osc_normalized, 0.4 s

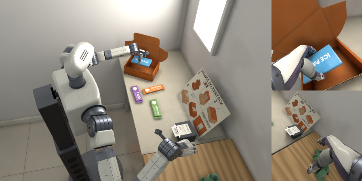R 397 -446 1087, 7 4 -100, 99 9 7, 96, tips 15 -12 123, 21 106 124, 4 106 125, -13 107 122, -28 104 102. L 654 449 902, 6 -2 -100, -77 -64 -3, 84, tips 15 3 124, 21 -96 125, 4 -97 125, -13 -97 122, -27 -93 108. Base. Camera -40 -800 2113, 31 60 -74, 89 -45 0

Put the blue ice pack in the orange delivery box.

[0.000, 0.000, 0.000, 0.000, 0.000, 0.000, -1.00, 0.000, 0.000, 0.000, 0.000, 0.000, 0.000, 0.000, 0.000, 0.000, 0.000, 0.000, 0.000, 0.000, 0.000, 0.000, 0.017, -0.020, -0.311, 0.025, 0.032, 0.000, -0.45, 0.000, 0.000, 0.000, 0.000, 0.000, 0.000, 0.000, 0.000, 0.000, 0.000, 0.000, 0.000, 0.000, 0.000, 0.000, 0.000, 0.000, 0.000]
